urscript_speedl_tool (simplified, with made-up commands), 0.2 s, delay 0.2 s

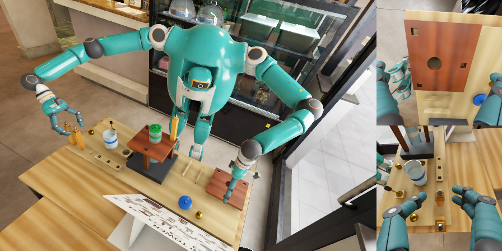R -418 601 564, 64 71 -30, -42 -1 -91, 50, tips 0 -34 145, 12 33 146, -12 33 147. L 298 680 406, 0 100 0, -43 0 -90, 126, tips 0 100 127, 12 -100 131, -12 -98 131. Base. Camera 751, 10 67 74, 99 -15 0

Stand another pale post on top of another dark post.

right: speedl(in_tool([-0.032, -0.004, 0.035, -0.03, 0.01, 0.06]), a=5)
right: rq_move(174)
right: set_thumb([0.000, 0.013, 0.000])
right: set_index([0.000, -0.010, 0.000])
right: set_middle([0.000, -0.013, 0.000])
left: speedl(in_tool([0.000, 0.000, 0.000, 0.00, 0.00, 0.00]), a=5)
left: rq_move(0)
left: set_thumb([0.000, 0.000, 0.000])
left: set_index([0.000, 0.000, 0.000])
left: set_middle([0.000, 0.000, 0.000])
set_base([0.000, 0.000, 0.00])
